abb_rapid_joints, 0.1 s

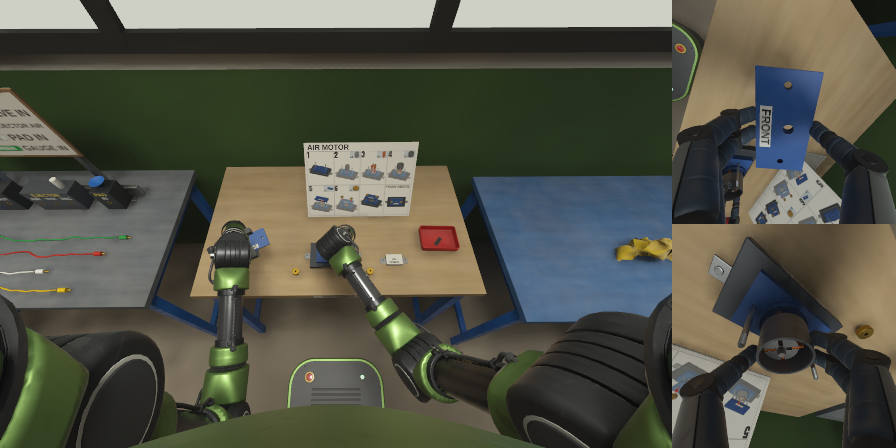R joints -33 5 89 -37 -71 -90, 531 10 84, 22 24 -95, -71 70 1, 52, tips 0 -34 145, 12 35 146, -12 35 146. L joints 4 -14 120 -19 -50 -152, 499 282 172, 32 5 -95, 85 42 31, 53, tips 0 35 145, 12 -35 146, -12 -35 146. Torso joints 816. Base. Head 0 58. Camera 102 1 927, 53 0 -85, 0 -100 0
T_ROB_R: MoveAbsJ [-33.0,5.3,89.0,-36.9,-71.0,-90.3], vmax, fine, tool0;
T_ROB_R: g_MoveTo 51.8;
T_ROB_R: Set_thumb [0.0,-34.1,144.8];
T_ROB_R: Set_index [11.5,35.0,146.2];
T_ROB_R: Set_middle [-11.5,34.5,146.2];
T_ROB_L: MoveAbsJ [4.0,-14.0,119.8,-19.1,-50.3,-151.8], vmax, fine, tool0;
T_ROB_L: g_MoveTo 53.0;
T_ROB_L: Set_thumb [0.0,34.9,145.1];
T_ROB_L: Set_index [11.5,-35.2,146.2];
T_ROB_L: Set_middle [-11.5,-35.4,146.4];
Set_torso [816.2];
Set_base [0.0,0.0,0.0];
Set_head [0.0,58.1];

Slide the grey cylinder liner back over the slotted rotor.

T_ROB_R: MoveAbsJ [-32.9,5.3,87.7,-37.2,-69.9,-89.5], vmax, fine, tool0;
T_ROB_R: g_MoveTo 36.7;
T_ROB_R: Set_thumb [0.0,-19.2,141.9];
T_ROB_R: Set_index [11.5,22.0,144.2];
T_ROB_R: Set_middle [-11.5,22.5,144.1];
T_ROB_L: MoveAbsJ [4.0,-14.0,119.9,-19.1,-50.3,-151.8], vmax, fine, tool0;
T_ROB_L: g_MoveTo 38.6;
T_ROB_L: Set_thumb [0.0,14.7,140.1];
T_ROB_L: Set_index [11.5,-15.4,141.3];
T_ROB_L: Set_middle [-11.5,-17.3,143.0];
Set_base [0.1,0.1,0.0];
